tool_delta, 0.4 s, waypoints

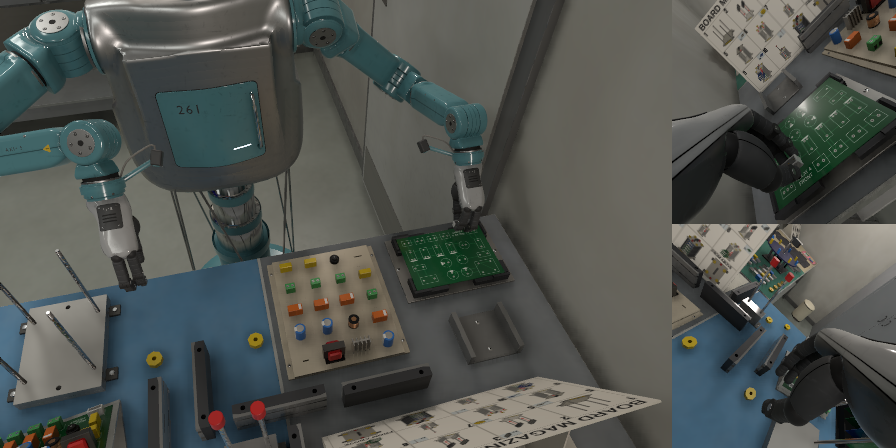R -327 695 492, 0 100 0, 24 0 -97, 34, tips 15 23 124, 21 71 125, 4 71 125. L 282 835 724, 0 100 0, -24 0 97, 7, tips 15 -35 124, 24 -58 125, 7 -58 125. Base. Camera 892, 1 76 65, 100 -1 0

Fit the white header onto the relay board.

R500500500t501500500m500500500 L461501519500499500493t501488496i499506498m499506498
